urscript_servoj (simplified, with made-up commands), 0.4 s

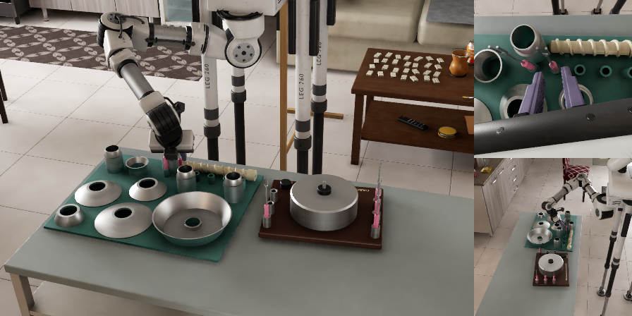R joints 65 105 -104 118 -63 100 -146, 541 -92 96, -56 -14 -82, -26 97 1, 24. Torso joints 667. Base. Camera 1915 576 1024, -80 -29 -53, -32 95 -4
servoj([1.1320, 1.8263, -1.8066, 2.0655, -1.0982, 1.7488, -2.5471])
rq_move(198)
set_torso([0.667])
set_base([0.000, 0.000, 0.0000])

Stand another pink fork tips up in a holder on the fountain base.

servoj([1.1593, 1.7926, -1.8571, 2.1135, -1.1579, 1.7082, -2.5315])
